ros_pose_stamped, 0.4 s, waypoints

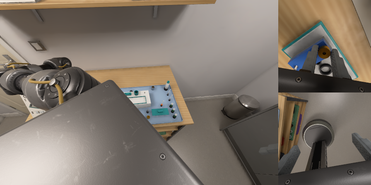R 408 -206 393, 0 0 -100, 0 -100 0, 110. L 45 724 64, 0 0 -100, -98 -19 0, 28. Base. Head 52 54. Camera 96 58 733, 37 46 -81, 78 -62 0
right_pose: {position: {x: 0.4082, y: -0.2062, z: 0.3926}, orientation: {x: 1.000, y: -0.001, z: 0.000, w: 0.000}}
right_gripper: {position: 0.1100}
left_pose: {position: {x: 0.0455, y: 0.7241, z: 0.0640}, orientation: {x: 0.772, y: -0.636, z: 0.000, w: 0.000}}
left_gripper: {position: 0.0278}
base: {forward: 0.0000, left: 0.0000, turn_left: 0.000}
head: {pan: 0.899, tilt: 0.940}

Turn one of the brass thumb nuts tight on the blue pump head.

right_pose: {position: {x: 0.4081, y: -0.2062, z: 0.3926}, orientation: {x: 1.000, y: -0.001, z: 0.000, w: 0.000}}
left_pose: {position: {x: 0.0458, y: 0.7242, z: 0.0648}, orientation: {x: 0.754, y: -0.657, z: -0.001, w: 0.000}}
left_gripper: {position: 0.0188}
base: {forward: 0.0001, left: 0.0000, turn_left: 0.000}
head: {pan: 0.898, tilt: 0.940}
